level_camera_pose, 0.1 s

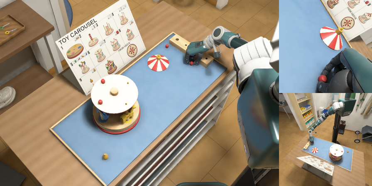R 275 1167 990, -3 100 1, -99 -3 13, 5, tips 15 32 124, 16 60 126, 7 44 72, -10 40 64, -21 39 58. Base. Camera 1193, 1 83 56, 100 -1 0
R569792498497600501401497513005t500500500i500500500m500500500r500500500l500500500 B500500500

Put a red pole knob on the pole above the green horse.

R569790497497600501401497513000t501505499i501495499m500500497r500500497l500500498
